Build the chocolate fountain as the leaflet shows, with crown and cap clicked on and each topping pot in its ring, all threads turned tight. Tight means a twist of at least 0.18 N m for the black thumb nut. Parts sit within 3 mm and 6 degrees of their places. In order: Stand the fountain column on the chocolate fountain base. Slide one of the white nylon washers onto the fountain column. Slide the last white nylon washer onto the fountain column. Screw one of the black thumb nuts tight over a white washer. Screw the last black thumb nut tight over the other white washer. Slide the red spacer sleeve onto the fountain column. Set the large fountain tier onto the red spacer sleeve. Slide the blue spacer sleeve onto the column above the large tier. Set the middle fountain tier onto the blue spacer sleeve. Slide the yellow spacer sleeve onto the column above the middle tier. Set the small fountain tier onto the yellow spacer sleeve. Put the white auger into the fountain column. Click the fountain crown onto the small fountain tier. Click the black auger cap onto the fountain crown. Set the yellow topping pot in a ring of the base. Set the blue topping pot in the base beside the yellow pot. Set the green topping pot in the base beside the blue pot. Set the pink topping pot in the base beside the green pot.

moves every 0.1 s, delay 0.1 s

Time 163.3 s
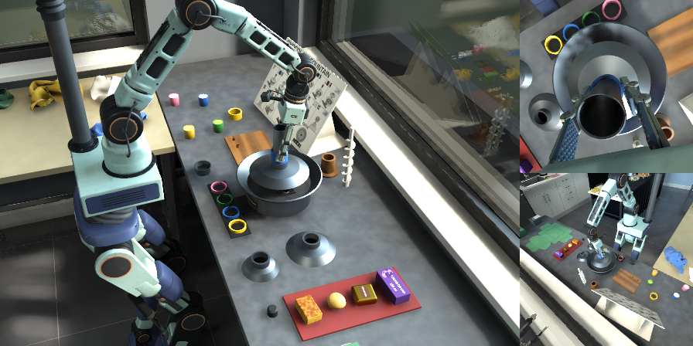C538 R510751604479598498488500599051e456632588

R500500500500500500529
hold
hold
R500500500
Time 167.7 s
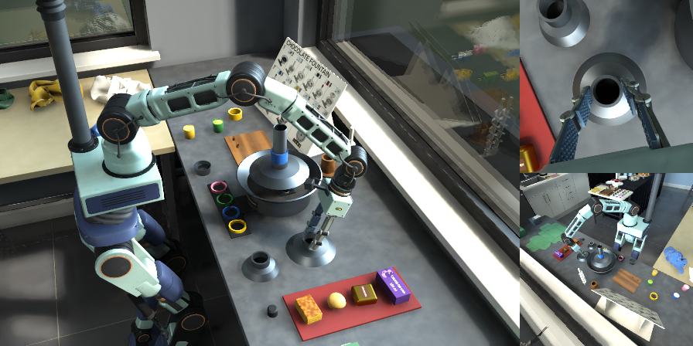C538 R534786546466594495485500599052e487672564

R500500500500500500490
R500500500500500500490
R500497500
R500484501
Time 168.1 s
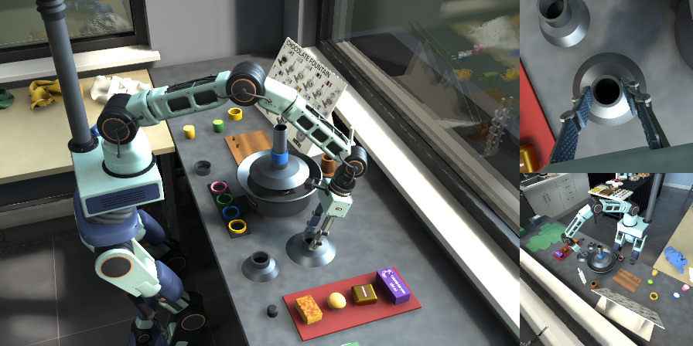C538 R534786546466594495485500599051e487672564

R500466502
R499450506500499500500
R498443510
R497440515500499500500
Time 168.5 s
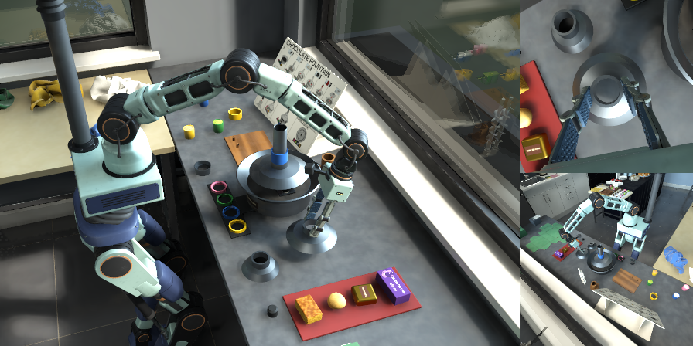C538 R534767548467594494484500599051e482659566

R495442517
R494444521
R492446524
R491448527
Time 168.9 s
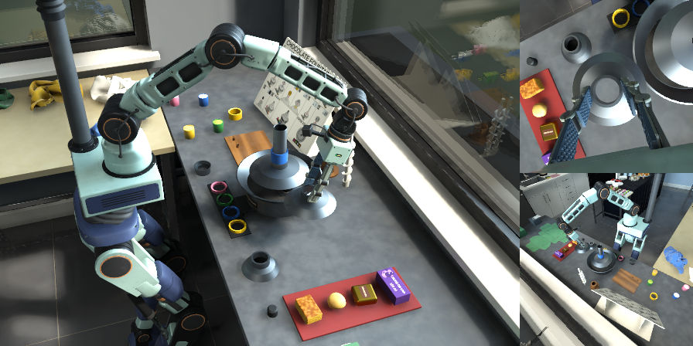C538 R531745556467594494483500599051e475649569

R489449530
R487452534500502500500
R486455537500503500500
R484460541501503501500
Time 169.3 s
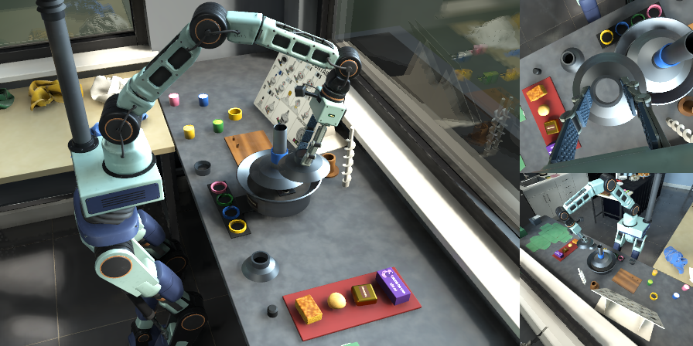C538 R525721572467594494486501599051e463636576

R482466544501503501500
R480475547500503501500
R479485550500503500500
R482499546500501500500
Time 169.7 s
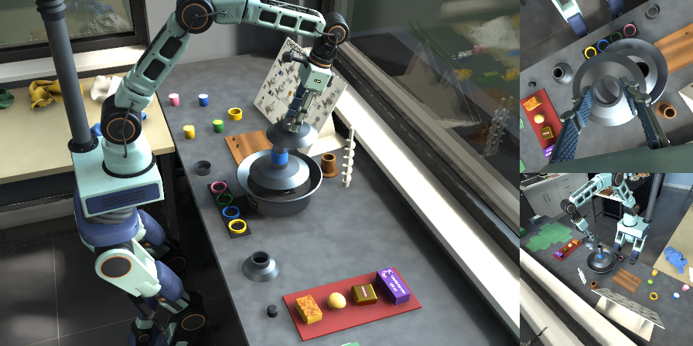C538 R517711589467594496489500599051e456631580

R486510538
R490515526501499501500
R495516515501498501500
R498517506
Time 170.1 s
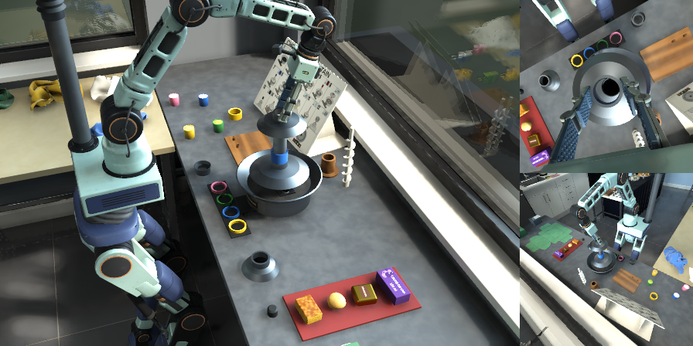C538 R511716604466594496488500599051e453629586

R499517502
R500510500
hold
hold
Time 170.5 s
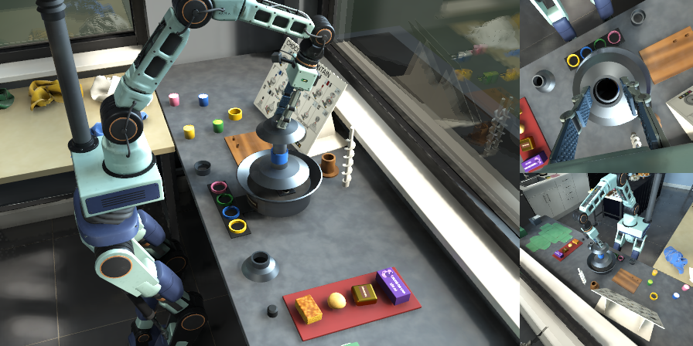C538 R511721605466594496488500599051e454630587

hold
R500500499
hold
R499501499
R499503499
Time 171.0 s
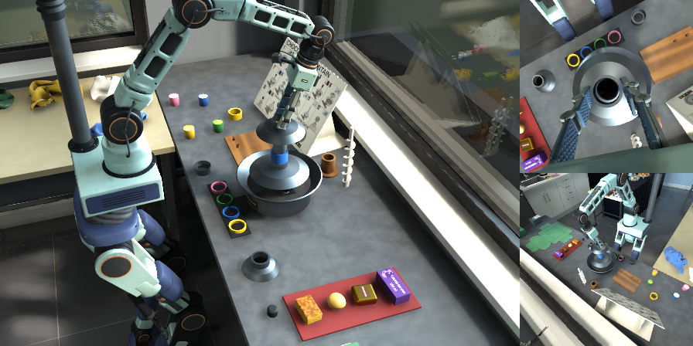C538 R511721604466594496488500599051e454630586

R500504500
R500504500
R500504500
R500505500
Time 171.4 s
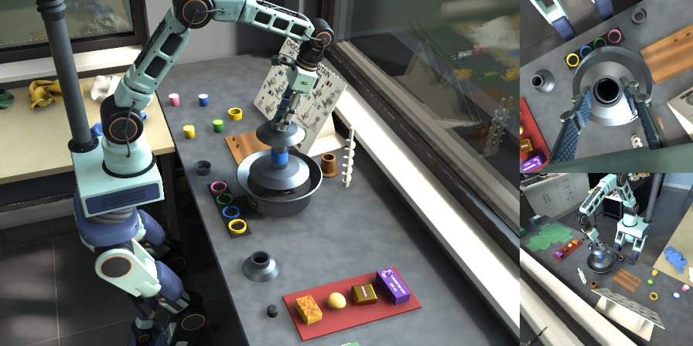C538 R511723604466594496488500599051e454630586

R500504500
hold
hold
hold
R500512500
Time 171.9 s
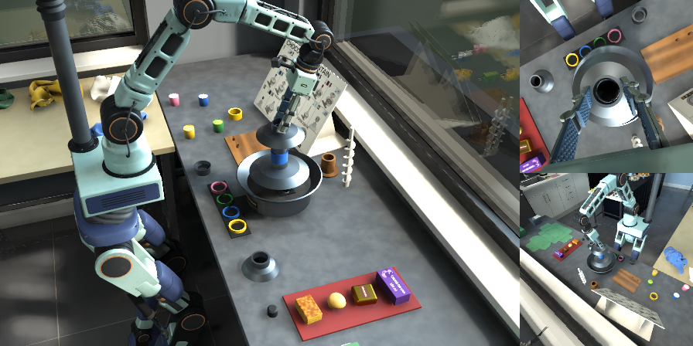C538 R511724604466594496488500599051e455631587

R500526500
R500535500
R499537500
R499530499
